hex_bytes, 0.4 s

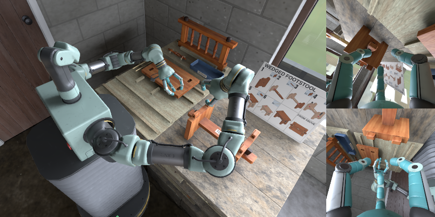R 223 645 607, -18 85 49, -94 -1 -33, 50, tips 0 -33 146, 28 17 147, -29 17 146. L 91 815 792, 51 71 -48, -22 65 73, 52, tips 0 37 147, 28 -17 147, -28 -17 147. Base. Camera 1790, 2 78 63, 100 -2 0

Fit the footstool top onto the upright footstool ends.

5EF6EFA63800800800A53800800800800800800800800800838AE35B172E7DBA00A6F8007DA7F98427E780D7C67E3811800800800
